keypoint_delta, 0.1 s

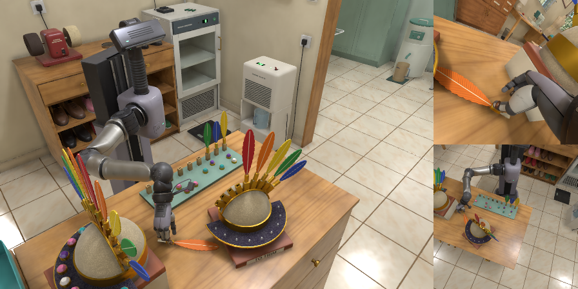R -145 790 608, 19 98 -4, -18 -1 -98, 13, tips 12 21 105, 13 58 105, 5 37 62, -8 34 55. Base. Camera 839, -1 58 81, 100 1 0

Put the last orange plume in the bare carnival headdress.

R528499495452506513452505503t500500499i500500500m500500500r500500500
